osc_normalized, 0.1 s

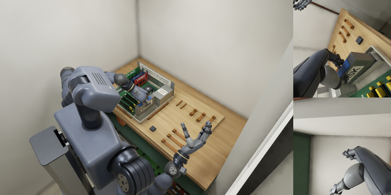R 423 -193 341, 44 58 68, 82 -57 -5, 96, tips 15 -12 123, 21 106 124, 4 106 125, -13 107 122, -28 104 102. L 452 211 127, 49 6 -87, -11 99 0, 20, tips 15 -29 124, 24 -64 125, 6 -64 125, -10 -42 56, -22 -42 51. Base. Camera -81 -491 1088, 43 55 -72, 78 -63 -2

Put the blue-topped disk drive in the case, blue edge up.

[0.000, 0.000, 0.000, 0.000, 0.000, 0.000, -1.00, 0.000, 0.000, 0.000, 0.000, 0.000, 0.000, 0.000, 0.000, 0.000, 0.000, 0.000, 0.000, 0.000, 0.000, 0.000, -0.003, -0.006, -0.023, 0.000, 0.000, 0.000, 0.89, 0.000, 0.000, 0.000, 0.000, 0.000, 0.000, 0.000, 0.000, 0.000, 0.000, 0.000, 0.000, 0.000, 0.000, 0.000, 0.000, 0.000, 0.000]
